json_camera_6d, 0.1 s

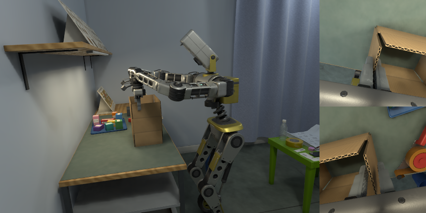R -174 -46 1542, 5 97 23, -17 -22 96, 20. L -125 9 1289, 6 97 24, -18 -22 96, 3. Base. Camera 556, -6 -97 -23
{"right": {"position": [-0.174, -0.046, 1.542], "rotation": [-0.983, 0.093, -0.157, -0.174, -0.221, 0.960], "gripper": 0.020}, "left": {"position": [-0.125, 0.009, 1.289], "rotation": [-0.982, 0.099, -0.162, -0.180, -0.222, 0.958], "gripper": 0.003}, "base": [0.000, 0.000, 0.000]}

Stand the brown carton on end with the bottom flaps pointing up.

{"right": {"position": [-0.176, -0.059, 1.541], "rotation": [-0.983, 0.094, -0.156, -0.174, -0.222, 0.960], "gripper": 0.029}, "left": {"position": [-0.125, 0.012, 1.289], "rotation": [-0.982, 0.099, -0.160, -0.179, -0.220, 0.959], "gripper": 0.000}, "base": [0.000, 0.000, 0.000]}
